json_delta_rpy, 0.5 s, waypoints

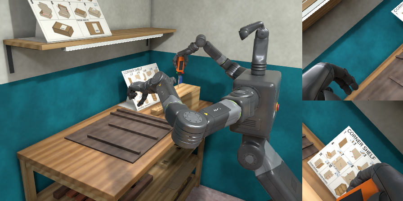R 554 -360 319, 12 -2 -99, 97 19 11, 34, tips -3 21 121, 22 65 124, 6 74 125, -13 67 121, -28 68 109. L 493 272 273, 41 -11 -90, -87 23 -43, 38, tips 15 -20 124, 24 -73 125, 6 -73 125, -10 -40 66, -21 -39 60. Base. Camera -141 1244 689, 46 -82 -34, -86 -50 3

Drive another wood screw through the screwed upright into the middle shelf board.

{"right": {"position": {"x": 0.9, "y": -0.4, "z": -23.4}, "rotation": {"roll": 1.3, "pitch": 2.6, "yaw": -0.8}, "grip": 0.18, "thumb": {"thumb_x": 18.5, "thumb_y": 27.8, "thumb_z": -5.0}, "index": {"index_x": -1.0, "index_y": -9.0, "index_z": -2.6}, "middle": {"middle_x": -0.9, "middle_y": -10.1, "middle_z": -2.4}, "ring": {"ring_x": 0.6, "ring_y": -3.8, "ring_z": -1.1}, "little": {"little_x": 0.1, "little_y": -0.1, "little_z": 0.0}}, "left": {"position": {"x": 1.0, "y": -0.6, "z": -0.3}, "rotation": {"roll": 0.1, "pitch": 0.2, "yaw": 0.0}, "thumb": {"thumb_x": 0.1, "thumb_y": 0.0, "thumb_z": 0.0}, "index": {"index_x": 0.0, "index_y": -0.2, "index_z": 0.0}, "ring": {"ring_x": 0.0, "ring_y": 0.0, "ring_z": 0.6}, "little": {"little_x": -0.1, "little_y": 0.5, "little_z": 0.3}}, "base": {"forward": -0.8, "left": -0.1, "turn_left": 0.0}}
